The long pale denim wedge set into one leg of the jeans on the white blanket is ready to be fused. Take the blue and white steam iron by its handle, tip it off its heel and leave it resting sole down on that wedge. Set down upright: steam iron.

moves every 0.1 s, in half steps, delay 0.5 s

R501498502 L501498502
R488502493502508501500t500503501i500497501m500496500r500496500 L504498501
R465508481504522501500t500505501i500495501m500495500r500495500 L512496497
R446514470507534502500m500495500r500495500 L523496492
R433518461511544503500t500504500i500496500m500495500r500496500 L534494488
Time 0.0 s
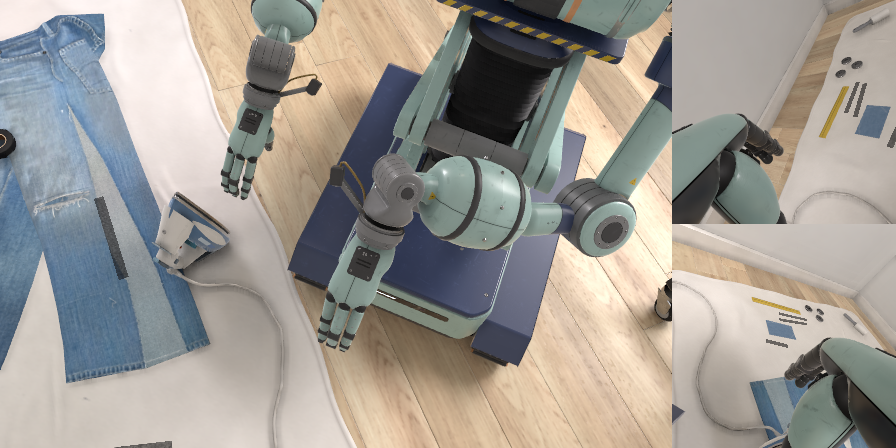C560 R481752422499600500461500408096t515488623i521606624m504606625r487607622e507686524 L519719343499600500538500592096t515512623i521394624m504394625r487393622e609693370

R425520457511550503500t500506501i500497500m500499500 L547492483
R421520454511554503500t500514502i500492501m500496500 L554490479
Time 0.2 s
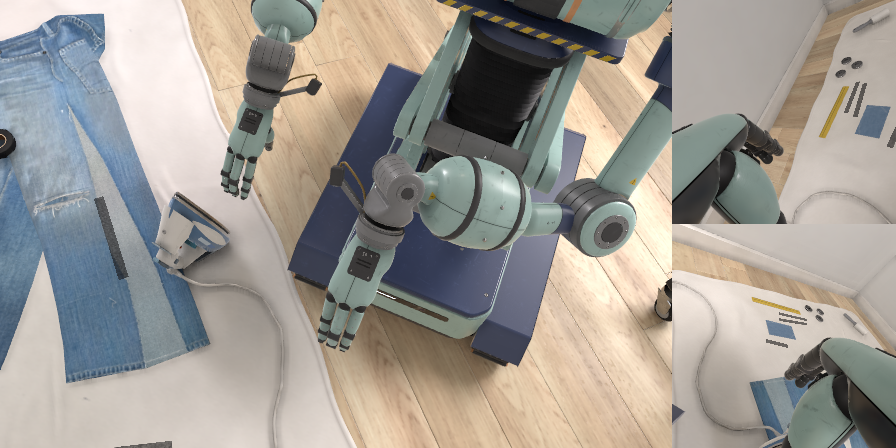C560 R481752422499600500461500408096t515488623i521606624m504606625r487606622e507685524 L519719343499600500538500592096t515512623i521394624m504394625r487393622e609693370

R419522454514554504500t499500500i500499500m500499500 L563490474
R421522456514556504500t500496499i500502500 L571490472
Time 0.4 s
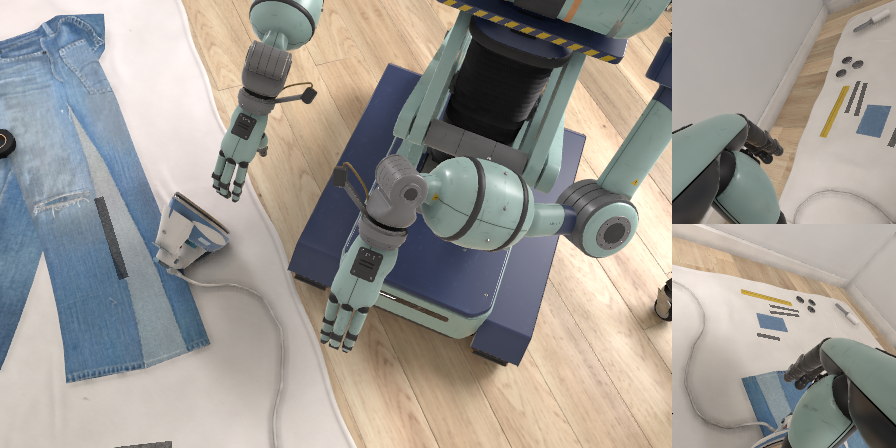C560 R476753419499600502452502412095t515492624i521601625m504602625r488602622e508689521 L520719342499600500538500592096t515512623i521394624m504394625r487393622e610693370

R426522458514556504500 L577490470e567500481
R431520461514556504500 L581488469e571496480
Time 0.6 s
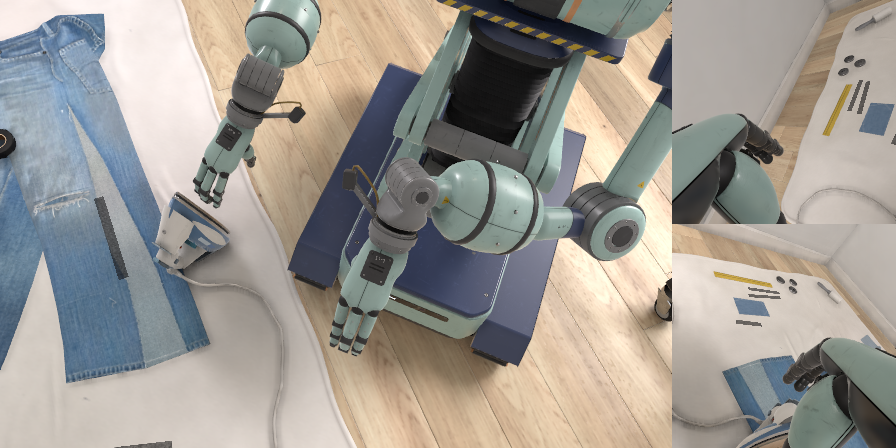C560 R469756415499600507438505422090t515494624i521599625m504599625r488600622e510696513 L524719341499600500538500592096t515512623i521394624m504394625r487393622e613694369

R436522464514556506500 L583488469e572494484
R441522469514556506500 L583488469
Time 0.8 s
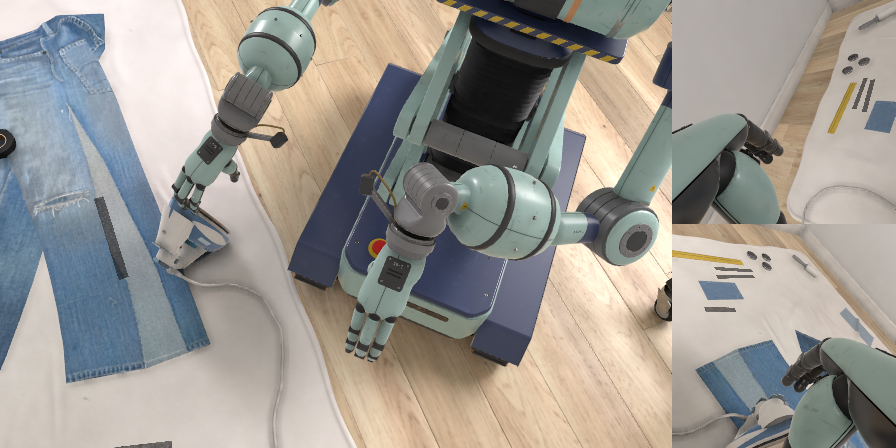C560 R460758410500599511424507436079t515502626i521595626m504598625r488599622e511704502 L530718338499600500538500592096t515512623i521394624m504394625r487393622e618695368

R449522475514554504500 L580488467
R457520481514552504500 L576488468
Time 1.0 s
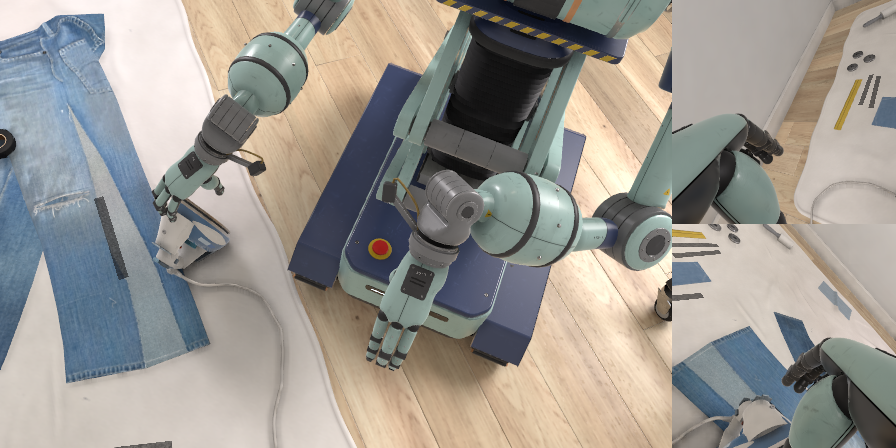C560 R452760406502599515412509453086t515497625i521598626m504598625r488599622e511709489 L538717335499600500538500592096t515512623i521394624m504394625r487393622e625696367

R469520486512548505500 L571490472
R476518490509544504500 L568490475
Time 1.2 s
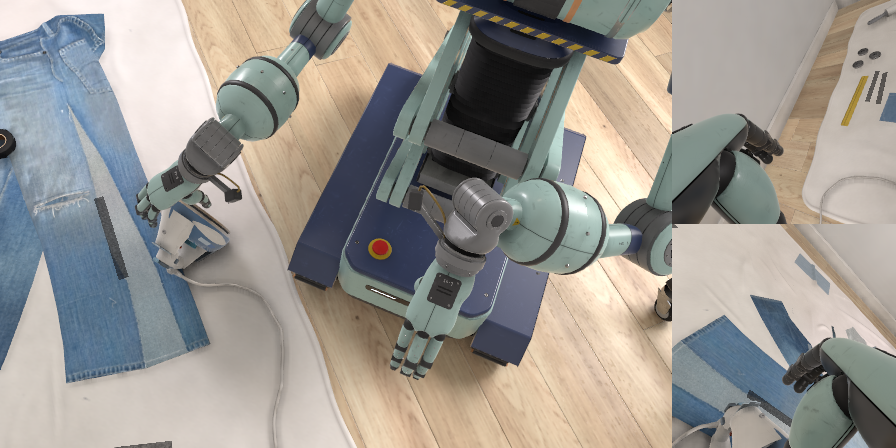C560 R445763402504598520404510472087t515496624i521598626m504598625r488599622e510712476 L546716331499600500538500592096t515512623i521394624m504394625r487393622e632695365

R484514496509538504500 L558490477
R489512499509534504500 L549492482
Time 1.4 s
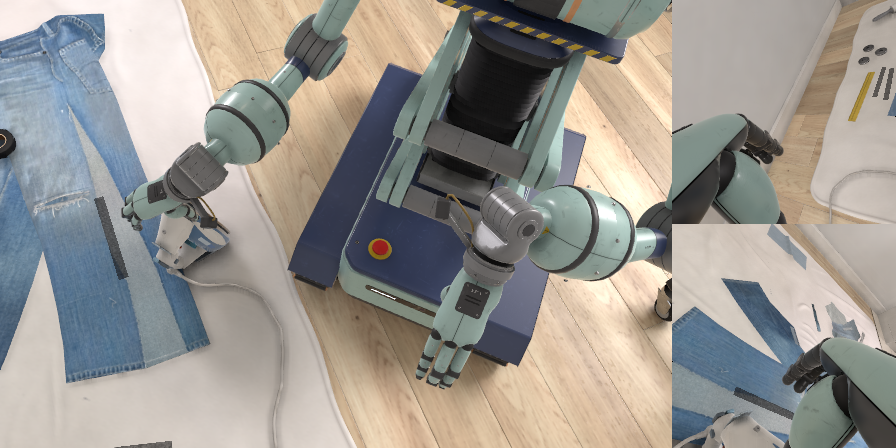C560 R439765399507597523401509493088t515495624i521598626m504598625r488599622e508712463 L555715328499600500538500592096t515512623i521394624m504394625r487393622e640695364

R496512501507528502500 L537494485
R499508502505524503500 L526496491
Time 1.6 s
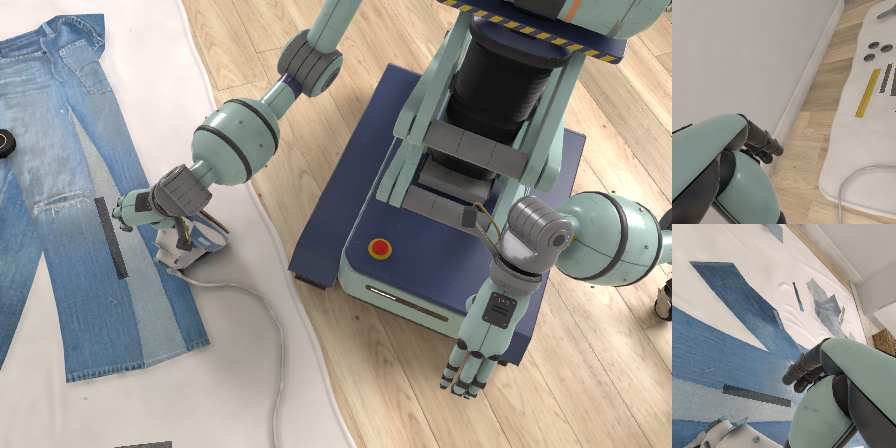C560 R435768397511596526401508512088t515495624i521598626m504598625r488599622e505710452 L563714324499600500539500592096t515512623i521394624m504394625r487393622e648694363

R503504503502516501500 L513496496
hold
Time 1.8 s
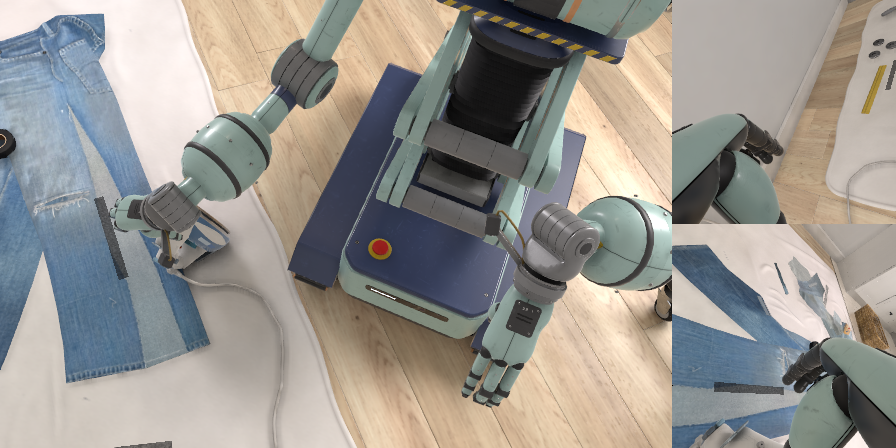C560 R433770396514595527404506527088t515495624i521598626m504598625r488599622e503707443 L569713322499600500538500592096t515512623i521394624m504394625r487393622e654693363

hold
R501498502500500500500
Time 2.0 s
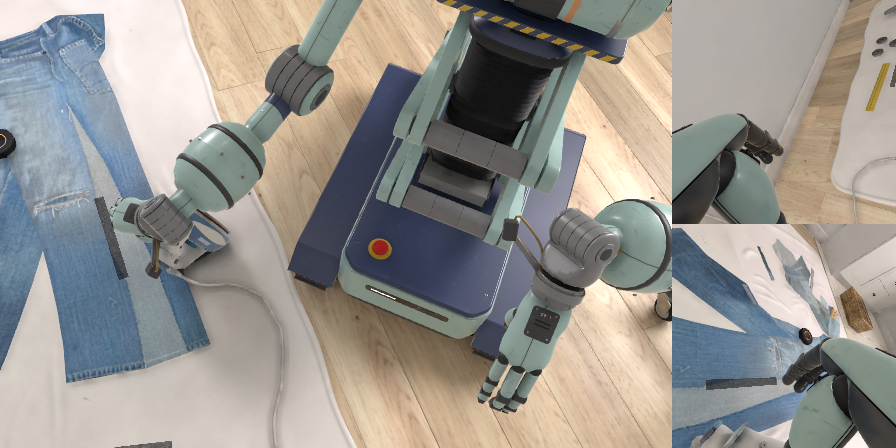C560 R432771396516594529408504539088t515495624i521598626m504598625r488599622e501705437 L574712320499600500538500592096t515512623i521394624m504394625r487393622e659692364

hold
hold
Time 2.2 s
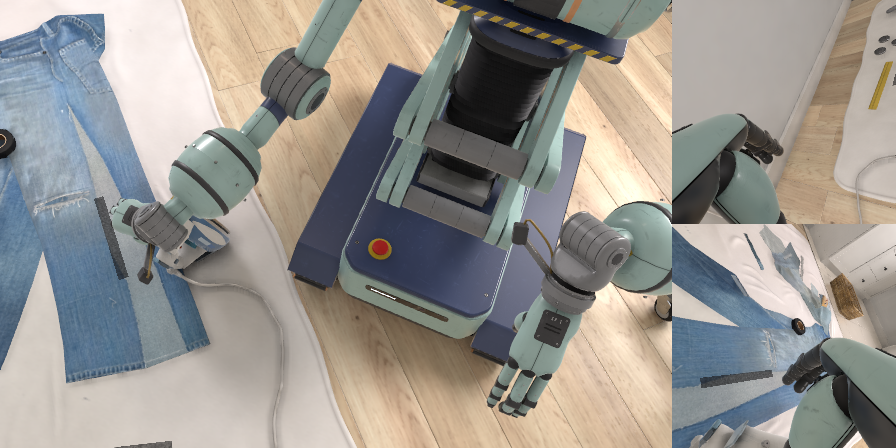C560 R432772396518594529411503546088t515495624i521598626m504598625r488599622e500702433 L576712319499600500538500592096t515512623i521394624m504394625r487393622e662691364

L501498504
hold
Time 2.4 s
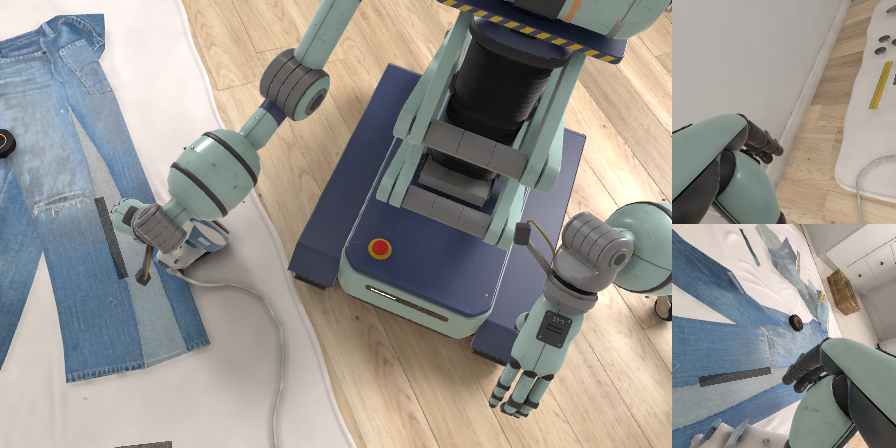C560 R432772396518594529412503547088t515495624i521598626m504598625r488599622e499702432 L577712319499600500538500592096t515512623i521394624m504394625r487393622e662691364

L501498502
hold
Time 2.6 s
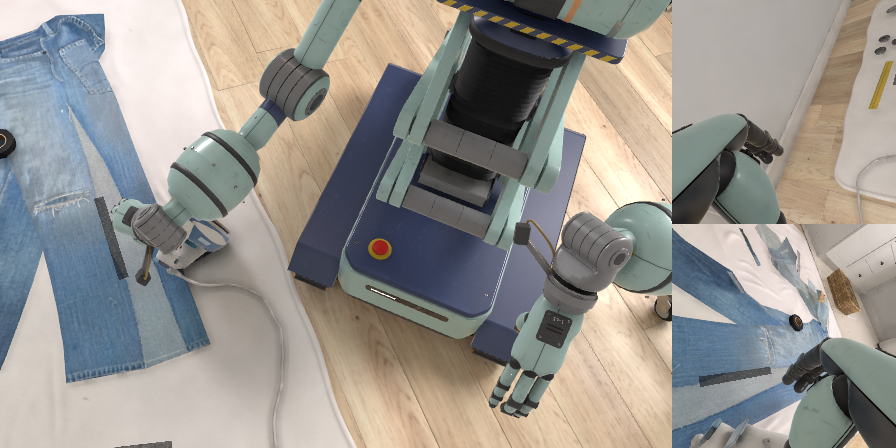C560 R432772396519594529412503547088t515495624i521598626m504598625r488599622e499702432 L577712319499600500538500592096t515512623i521394624m504394625r487393622e662691364

hold
hold
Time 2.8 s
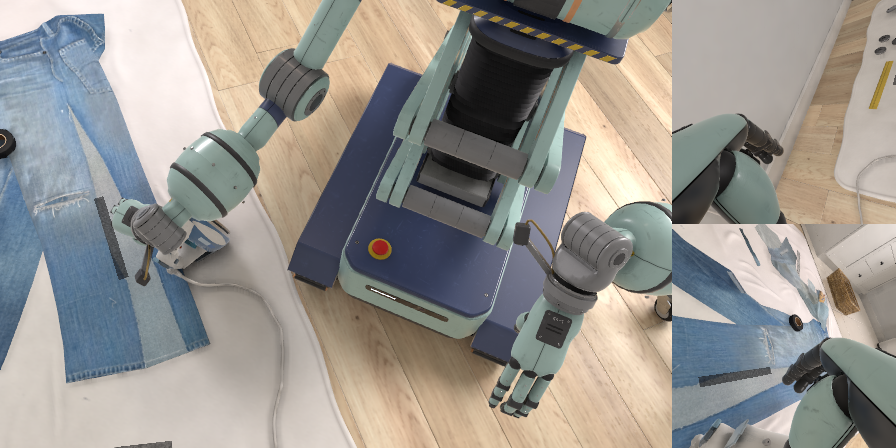C560 R432772396518594529412503547088t515495624i521598626m504598625r488599622e499702432 L576712319499600500538500592096t515512623i521394624m504394625r487393622e662691364

Re492498492 L501504502e496502493
R501496502e493510496 L501514502e496512495
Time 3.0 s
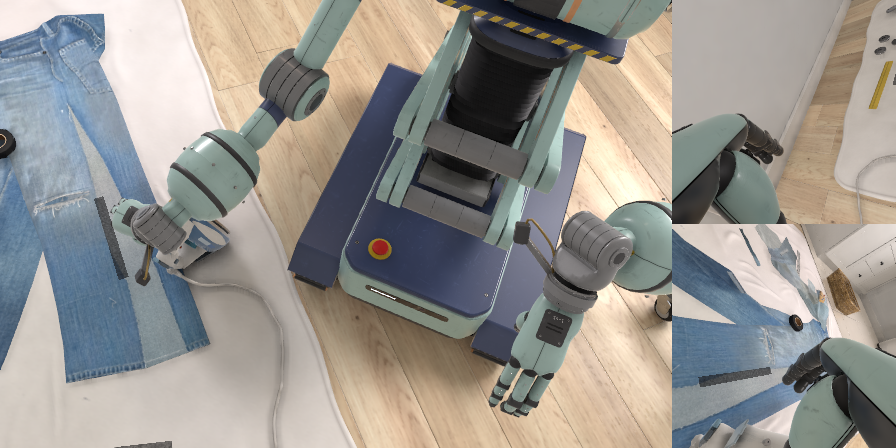C560 R432772396518594529412503547088t515495624i521598626m504598625r488599622e499702432 L577712319499600500538500592096t515512623i521394624m504394625r487393622e662691364

Re495520495 L502522501e495522495
R501496502e496522495 L502522501e495526497
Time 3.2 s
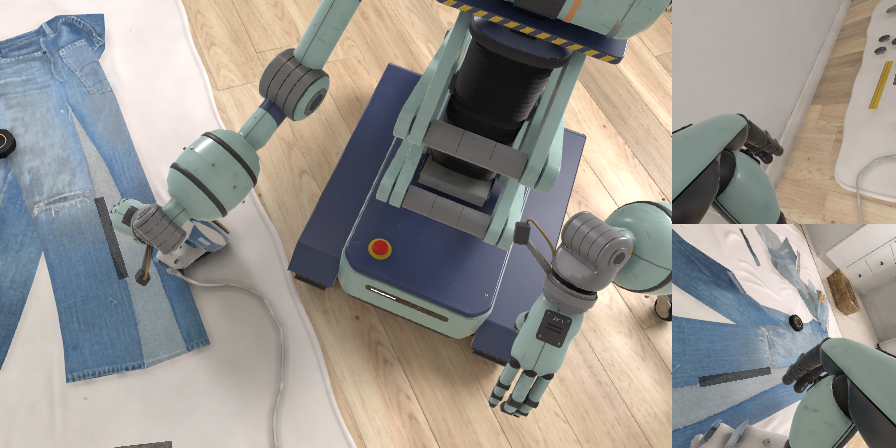C560 R432772396518594529412503547088t515495624i521598626m504598625r488599622e499702432 L577712319499600500538500592096t515512623i521394624m504394625r487393622e662691364

Re496516493 L501516502e493520498
L500508500
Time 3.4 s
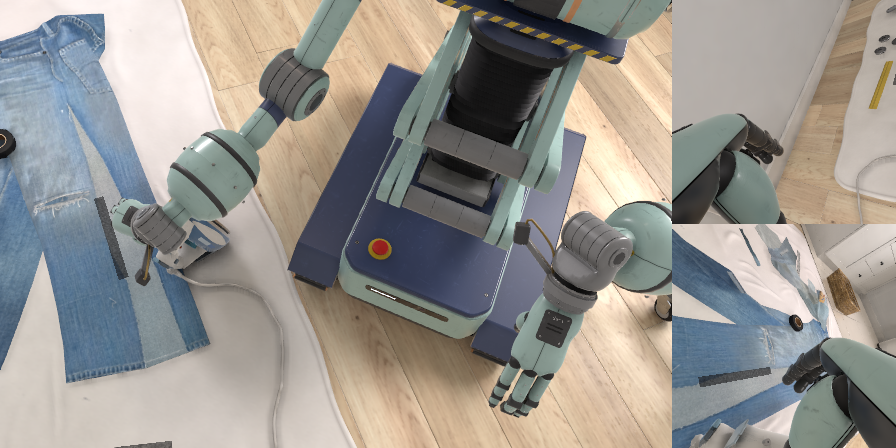C560 R432772396519594529412503547088t515495624i521598626m504598625r488599622e499702432 L576712319499600500538500592096t515512623i521394624m504394625r487393622e662691364

hold
hold
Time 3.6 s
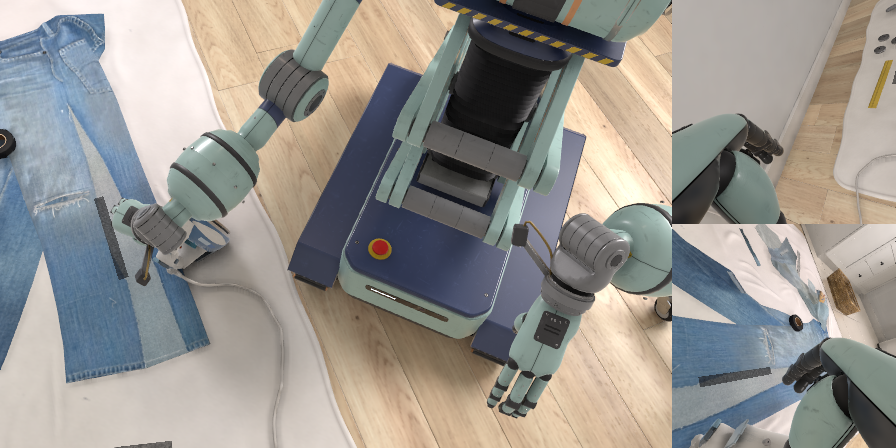C560 R432772396518594529412503547088t515495624i521598626m504598625r488599622e499703433 L576714319500600500538500592096t515512623i521394624m504394625r487393622e663692363

hold
hold
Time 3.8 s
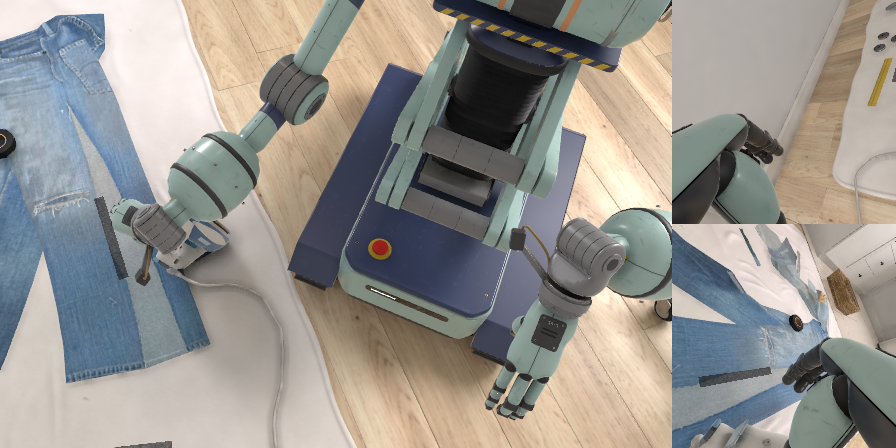C560 R432772396518594529412503547088t515495624i521598626m504598625r488599622e499707434 L577717319500600500538500592096t515512623i521394624m504394625r487393622e663695363

hold
hold
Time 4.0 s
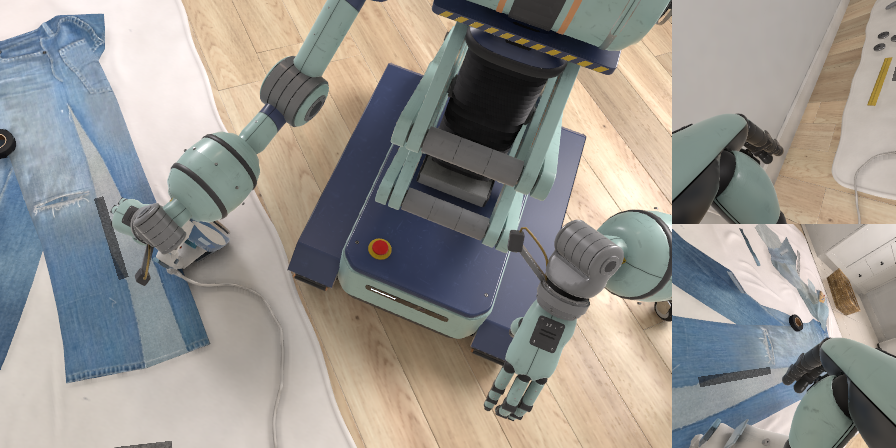C560 R432772396519594529412503547088t515495624i521598626m504598625r488599622e499708434 L576717319499600500538500592096t515512623i521394624m504394625r487393622e663696363

L501498502
hold
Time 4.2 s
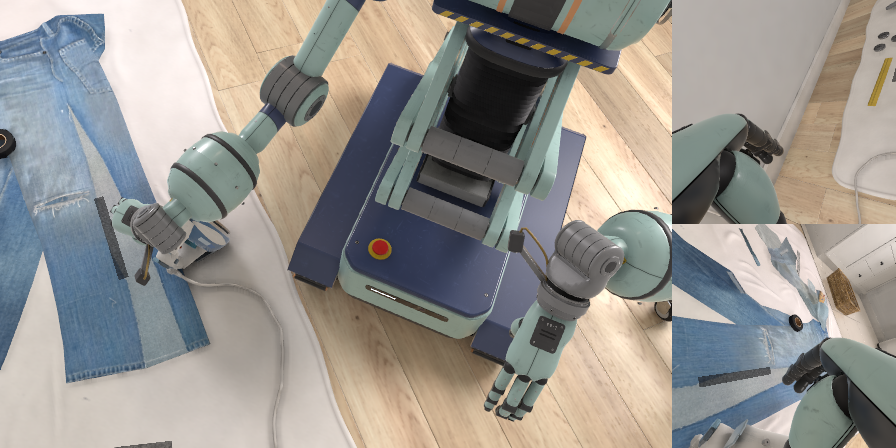C560 R432772396519594529412503547088t515495624i521598626m504598625r488599622e499708434 L576717319499600500538500592096t515512623i521394624m504394625r487393622e663696363

hold
R503516512500502500500 L501498502
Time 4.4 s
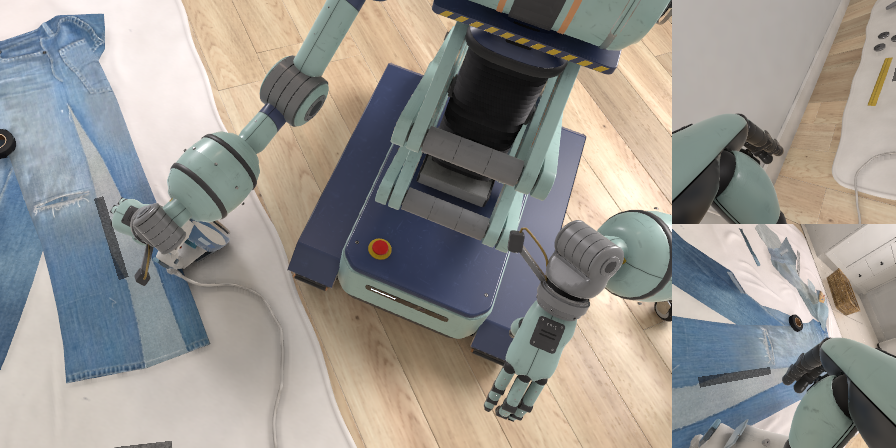C560 R432772396519594529412503547088t515495624i521598626m504598625r488599622e499708434 L577717319499600500538500592096t515512623i521394624m504394625r487393622e663696363

R504536522500504500500
R507550531500504500500
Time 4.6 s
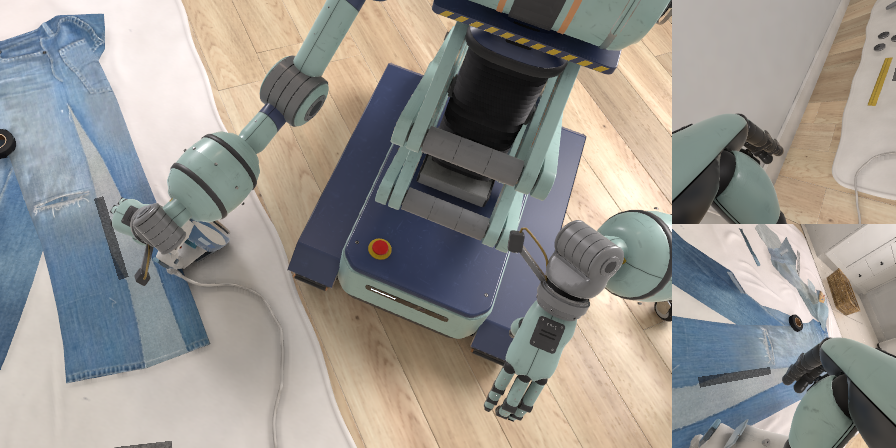C560 R432772396518594529412503547088t515495624i521598626m504598625r488599622e499708434 L577717319499600500538500592096t515512623i521394624m504394625r487393622e663696363

R509556531500504500500
R512558528
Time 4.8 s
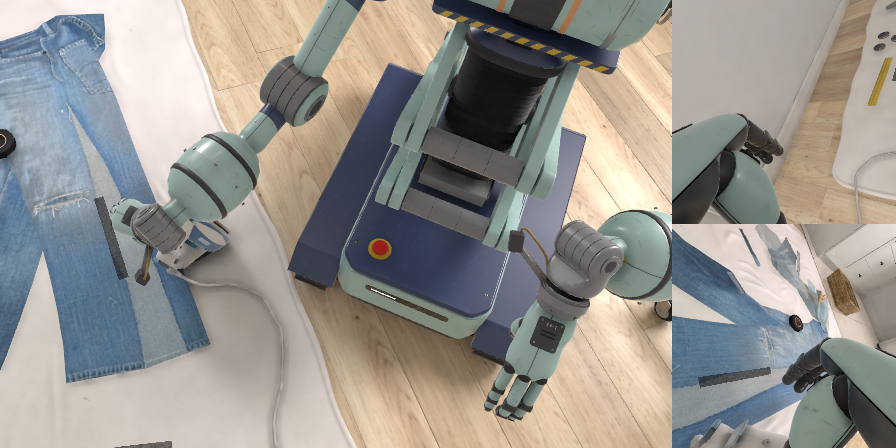C560 R432772396518594529412503547088t515495624i521598626m504598625r488599622e499708434 L577717319500600500538500592096t515512623i521394624m504394625r487393622e663696363

R512554521
R512546520
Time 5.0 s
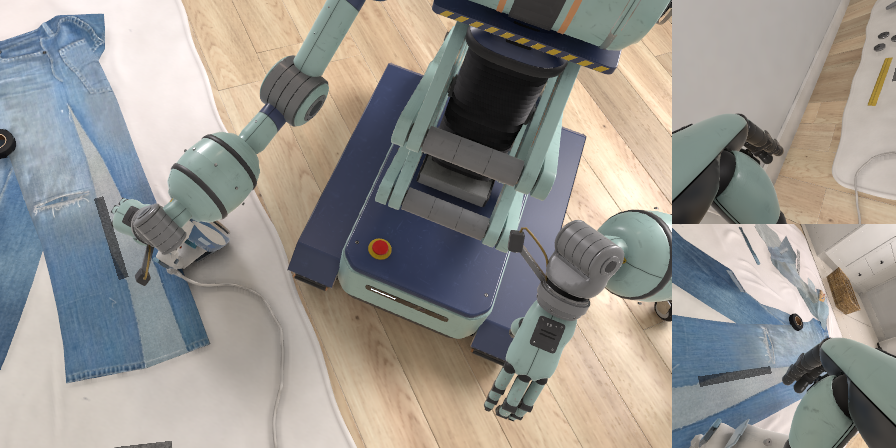C560 R432775397519594529412503548088t515495624i521598626m504598625r488599622e499708434 L577717319499600500538500592096t515512623i521394624m504394625r487393622e663696363

R511540516
R510532514
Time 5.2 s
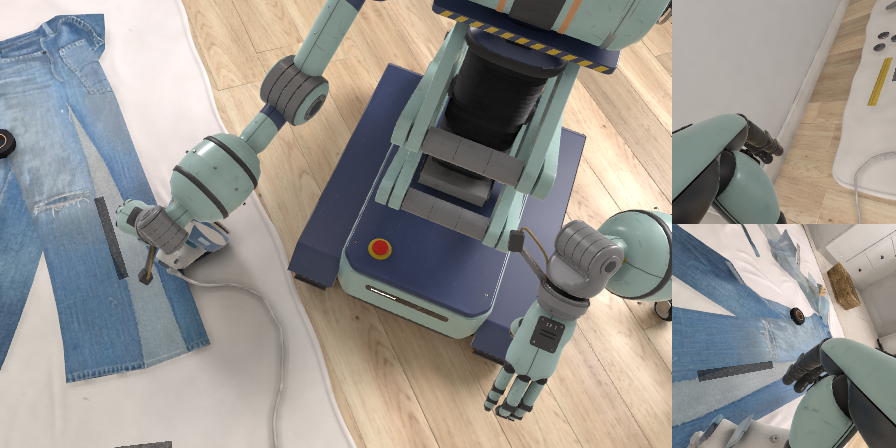C560 R433780400519594529413503549088t515495624i521598626m504598625r488599622e499708435 L577717319499600500538500592096t515512623i521394624m504394625r487393622e663696363

R509522510
R507510509
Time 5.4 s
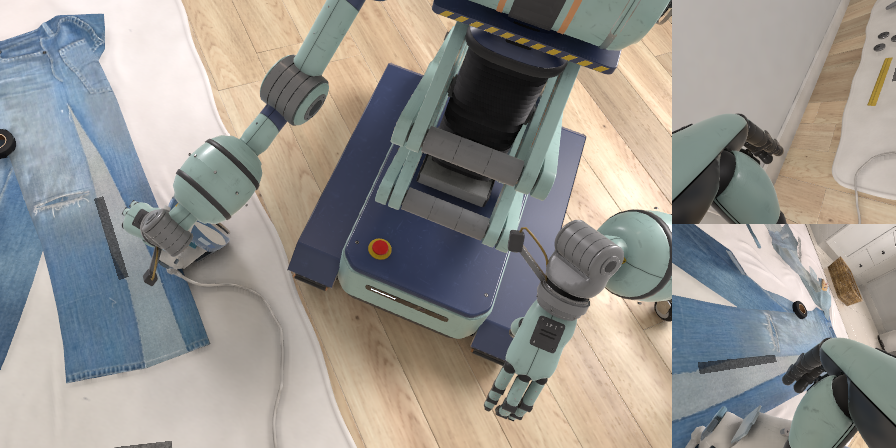C560 R434787403520594529413503550088t515495624i521598626m504598625r488599622e499708435 L577717319499600500538500592096t515512623i521394624m504394625r487393622e663696363

hold
hold
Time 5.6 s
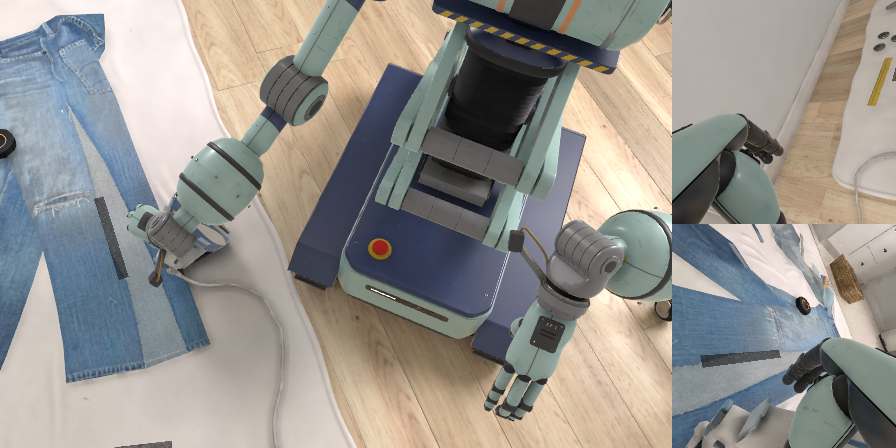C560 R435792404520594529413503550088t515495624i521598626m504598625r488599622e499708434 L577717319499600500538500592096t515512623i521394624m504394625r487393622e663696363

hold
hold
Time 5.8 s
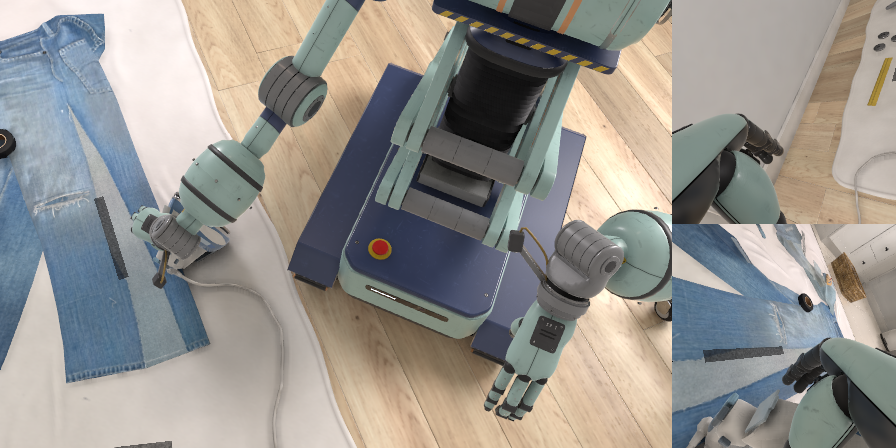C560 R436795405520594529413503550088t515495624i521598626m504598625r488599622e499707433 L577717319499600500538500592096t515512623i521394624m504394625r487393622e663696363

hold
R503494503
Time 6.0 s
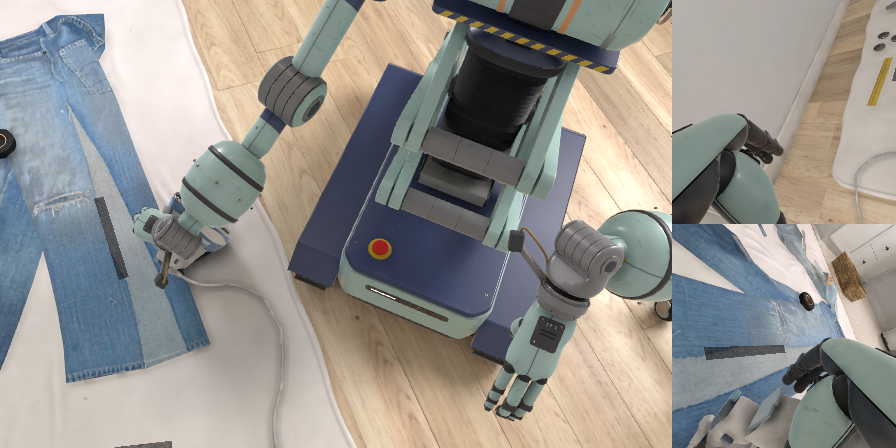C560 R436797406520594529413503550088t515495624i521598626m504598625r488599622e498707433 L577717319499600500538500592096t515512623i521394624m504394625r487393622e663696363

hold
hold
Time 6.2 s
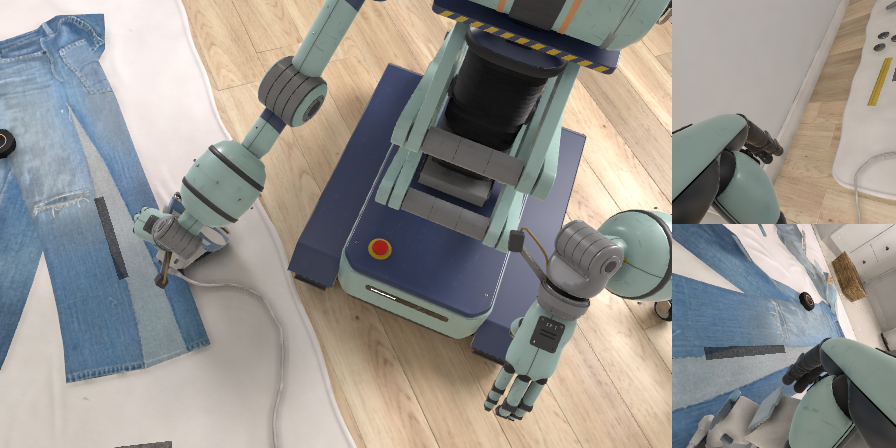C560 R436797406520594529413503550088t515495624i521598626m504598625r488599622e498707433 L577717319499600500538500592096t515512623i521394624m504394625r487393622e663696363

hold
Rt500504500i500497500m500497500r500497500
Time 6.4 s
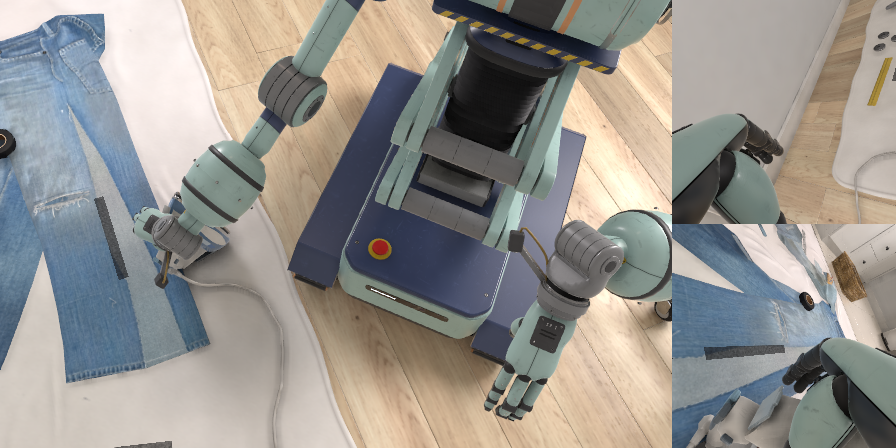C560 R436797406520594529413503550088t515495624i521598626m504598625r488599622e498707433 L577717319499600500538500592096t515512623i521394624m504394625r487393622e663696363

Rt500506500i500496500m500495500r500495500
Ri500496500m500495500r500495500
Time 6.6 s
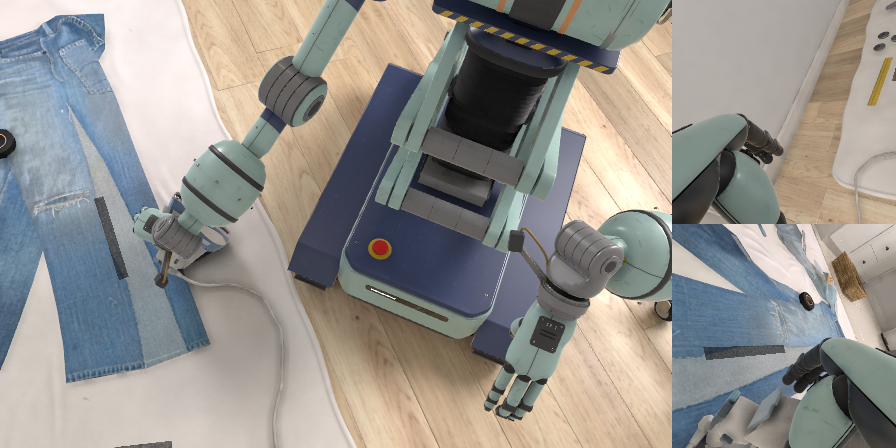C560 R436796406520594529413503550088t515495624i521598626m504598625r488599622e499707433 L577717319499600500538500592096t515512623i521394624m504394625r487393622e663696363

Rt500505500i500496500m500495500r500495500
Rt500505500i500496500m500495500r500495500
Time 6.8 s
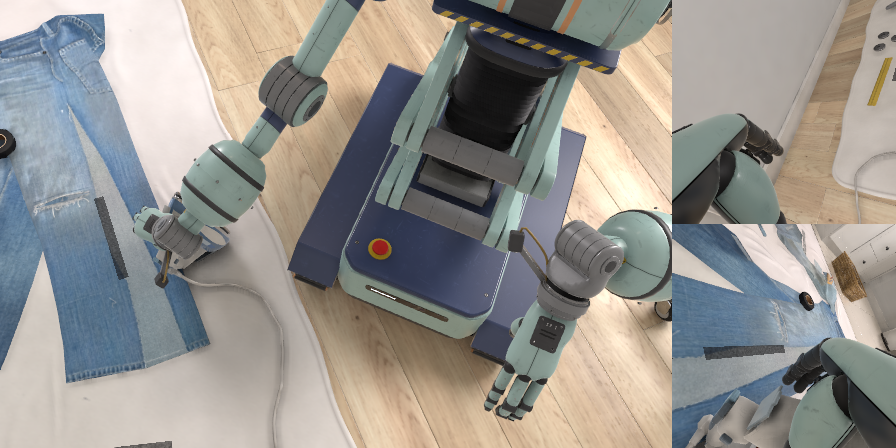C560 R436796406520594529413503550088t515495624i521598626m504598625r488599622e499707433 L577717319499600500538500592096t515512623i521394624m504394625r487393622e663696363

Rt500505500m500495500r500495500
Rt500505500i500496500m500495500r500495500
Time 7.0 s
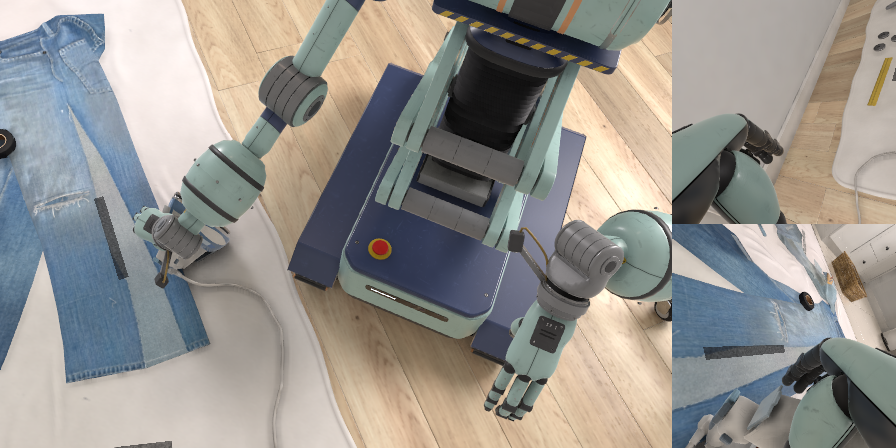C560 R436796406520594529413503550083t515498624i521596626m504596625r488597622e499707433 L577717319499600500538500592096t515512623i521394624m504394625r487393622e663696363

Rt500505500m500495500r500495500
Rt500505500i500496500m500495500r500495500
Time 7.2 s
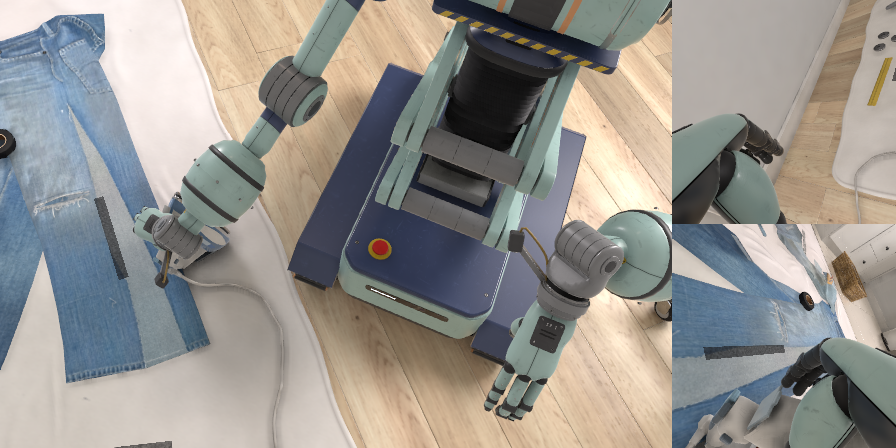C560 R436796406520594529413503550077t515501624i521594626m504593625r488594622e499707433 L577717319499600500538500592096t515512623i521394624m504394625r487393622e663696363

Rt500505500i500496500m500495500r500495500
Rt500504500m500495500r500495500
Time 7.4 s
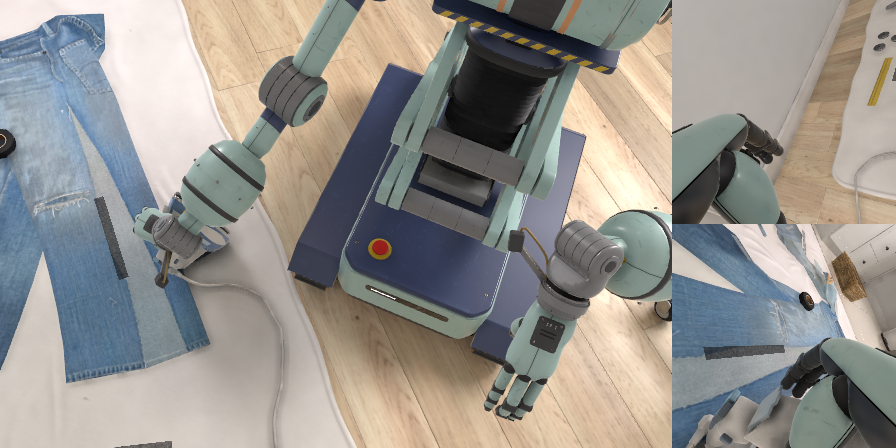C560 R436796406520594529413503550071t515504624i521591626m504590625r488591622e499707433 L577717319499600500538500592096t515512623i521394624m504394625r487393622e663696363

Rt500504500i500496500m500495500r500495500
Rt500504500i500496500m500495500r500495500
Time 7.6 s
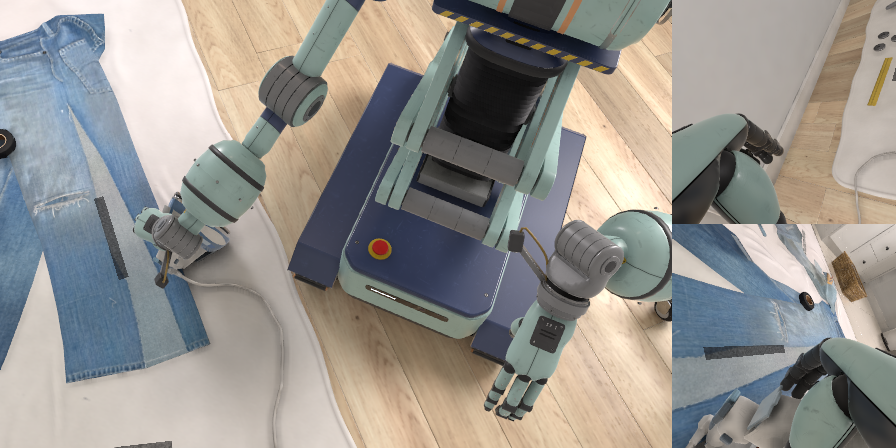C560 R436796406520594529413503550065t515507624i521589626m504587625r488587622e499707433 L577717319499600500538500592096t515512623i521394624m504394625r487393622e663696363

Rt500504500i500496500m500495500r500495500
Rt500504500i500496500m500495500r500495500
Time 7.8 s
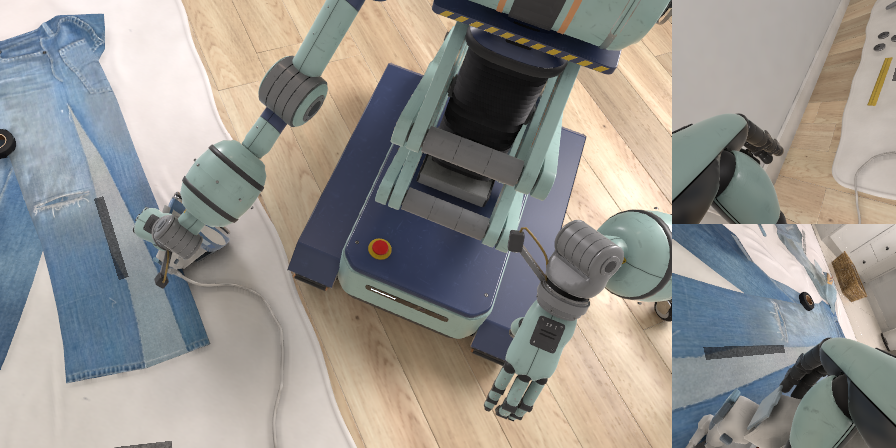C560 R436796406520594529413503550060t515510624i521587626m504583625r488584622e499707433 L577717319499600500538500592096t515512623i521394624m504394625r487393622e663696363

Rt500504500i500495500m500495500r500501500
Rt500504500i500495500m500500499r500501500
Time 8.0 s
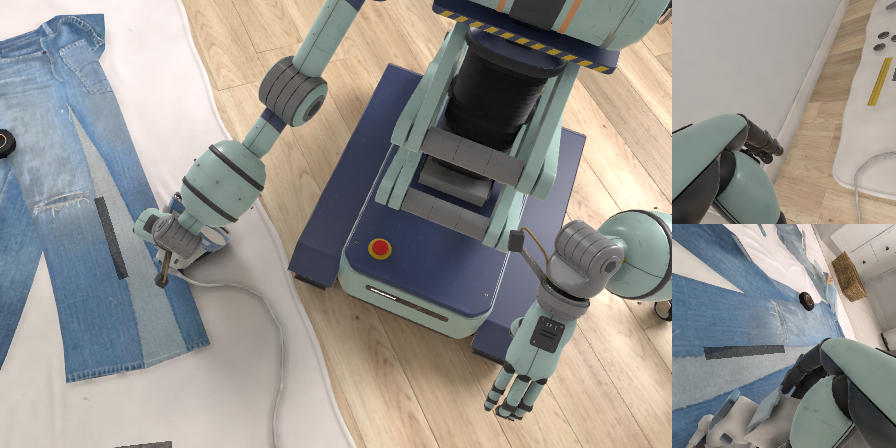C560 R436796406520594529413503550054t515513624i521585626m504580625r488581622e499707433 L577717319499600500538500592096t515512623i521394624m504394625r487393622e663696363

Rt500499500i500494500m500501500
Ri500494500
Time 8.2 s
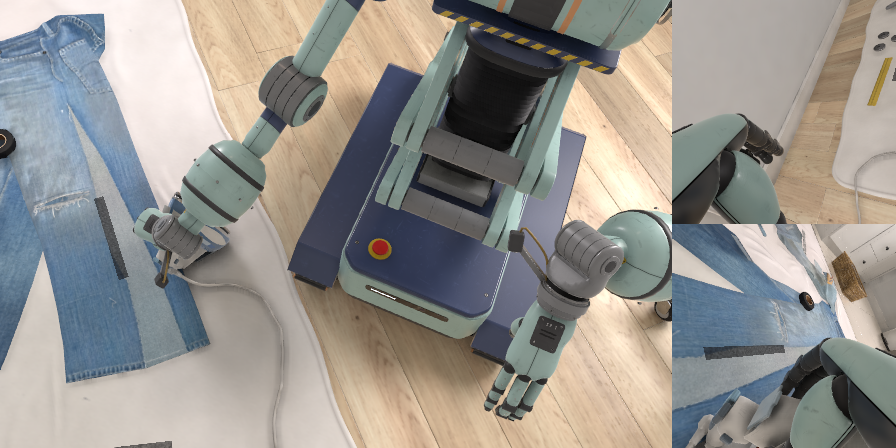C560 R436796406520594529413503550049t515515624i521582626m504577625r488578622e499707433 L577717319499600500538500592096t515512623i521394624m504394625r487393622e663696363

Ri500494500
Ri500494500
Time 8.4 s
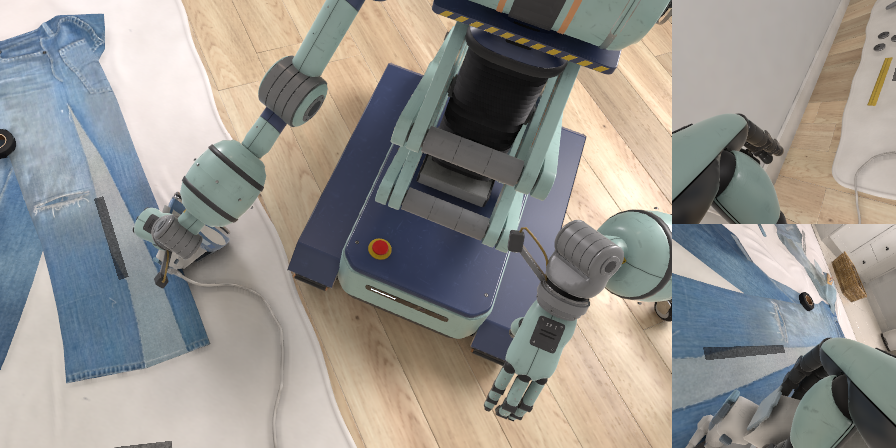C560 R436796406519594529413503550045t515517624i521579626m504575626r488577622e499707433 L577717319499600500538500592096t515512623i521394624m504394625r487393622e663696363

Rt500513498i500492498m500496499r500498500
Rt502526494i500486496m500492498r500496499
